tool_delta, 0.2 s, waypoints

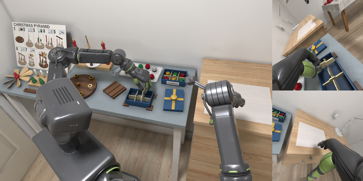R 237 620 454, 0 100 0, 72 0 70, 96, tips 15 -12 123, 21 106 124, 4 106 125, -13 107 122, -28 104 102. L -45 782 744, 7 100 -5, -95 8 31, 0, tips 15 -40 124, 23 -53 125, 6 -53 125, -10 -42 57, -22 -41 52. Base. Camera 848, -8 72 69, 99 11 0

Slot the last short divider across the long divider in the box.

R500500500500500500500 L500501515500500500500t502482493i497510496m500508496r500501500l501501501 B500500500
